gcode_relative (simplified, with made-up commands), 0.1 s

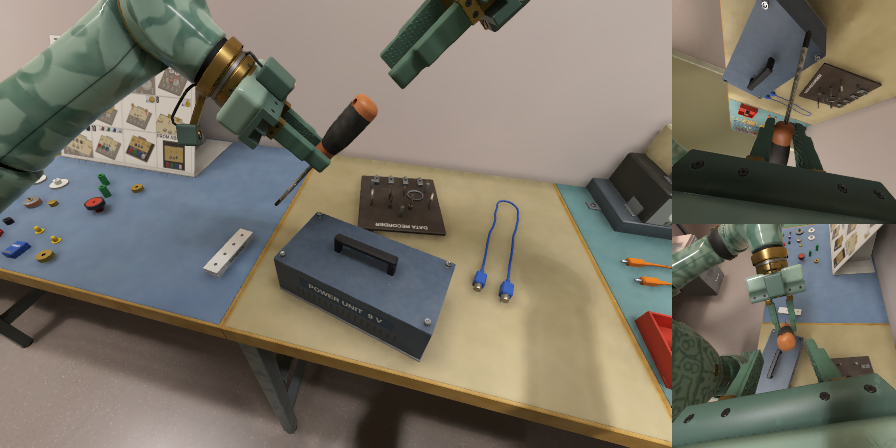R 540 -66 1172, 0 67 -74, 100 1 0, 59. L 543 22 1063, 0 -71 -70, 100 0 0, 26. Base. Head 0 43. Camera 205 0 1254, 73 0 -68, 0 -100 0

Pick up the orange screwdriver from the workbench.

T1 G91 G1 X0.4 Y3.0 Z-6.3
T2 G91 G1 X0.0 Y0.0 Z0.0 A0.0 B0.0 C0.0 S0.0
